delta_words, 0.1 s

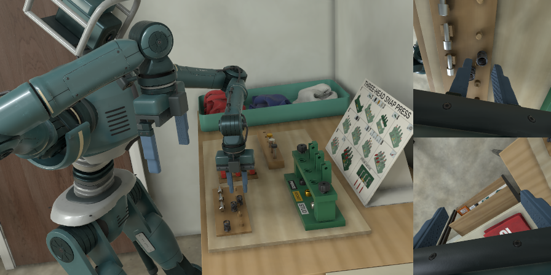R -109 325 726, 0 100 0, 38 0 92, 110. L 17 657 1140, 0 100 0, 99 0 -15, 31. Base. Camera 735, -5 39 92, 99 12 0

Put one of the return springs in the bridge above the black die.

R right 0 L down 13 away 1 B500500500
